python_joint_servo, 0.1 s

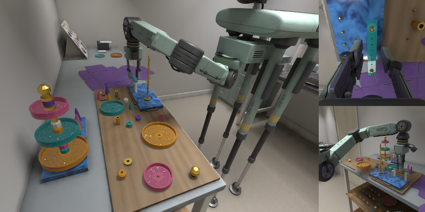R joints -27 112 78 102 66 97 10, 636 -224 115, 0 1 -100, 100 1 0, 31. Torso joints 596. Base. Camera 836 596 450, -35 -77 -53, -93 37 7
arm.servo_j([-0.466, 1.952, 1.359, 1.779, 1.149, 1.693, 0.183])
arm.gripper.move(0.031)
torso.move(0.596)
base.move(0.000, 0.000, 0.000)

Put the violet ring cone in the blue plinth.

arm.gripper.move(0.038)
